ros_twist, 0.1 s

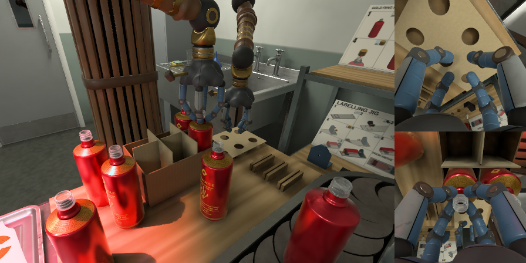R 524 82 238, 0 0 -100, -74 67 0, 23, tips 0 -21 178, 22 0 178, 1 21 178, -21 0 178. L 457 305 107, 0 0 -100, -100 -6 0, 42, tips 0 30 179, 30 0 179, 0 -31 179, -31 0 179. Base. Camera 1022 -260 519, -73 48 -49, 54 84 1

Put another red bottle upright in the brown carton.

right_twist: {linear: {x: 0.004, y: 0.001, z: -0.002}, angular: {x: 0.00, y: 0.00, z: 0.00}}
right_gripper: {position: 0.026}
right_thumb: {thumb_x: 0.000, thumb_y: -0.017, thumb_z: 0.001}
right_index: {index_x: 0.000, index_y: 0.000, index_z: 0.000}
right_middle: {middle_x: 0.002, middle_y: 0.009, middle_z: 0.001}
right_ring: {ring_x: -0.017, ring_y: 0.001, ring_z: 0.000}
left_twist: {linear: {x: 0.000, y: 0.000, z: 0.000}, angular: {x: 0.00, y: 0.00, z: 0.00}}
left_gripper: {position: 0.042}
left_thumb: {thumb_x: 0.000, thumb_y: 0.000, thumb_z: 0.000}
left_index: {index_x: 0.000, index_y: 0.000, index_z: 0.000}
left_middle: {middle_x: 0.000, middle_y: 0.000, middle_z: 0.000}
left_ring: {ring_x: 0.000, ring_y: 0.000, ring_z: 0.000}
cmd_vel: {linear: {x: 0.000, y: 0.000}, angular: {z: 0.00}}
